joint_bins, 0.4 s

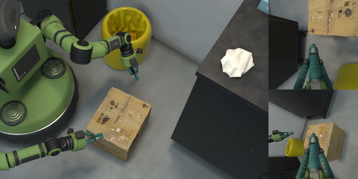R joints 73 52 -91 107 -112 10 -150, 564 -48 374, 54 77 -36, 68 -64 -35, 2. L joints 111 -20 123 113 116 77 23, 528 312 348, 55 -26 -79, -76 -56 -34, 2. Torso joints 116. Camera 925 -465 1954, -21 40 -89, 84 55 5

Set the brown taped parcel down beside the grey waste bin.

128 128 128 128 127 128 129 0 127 128 128 128 128 128 128 1 99
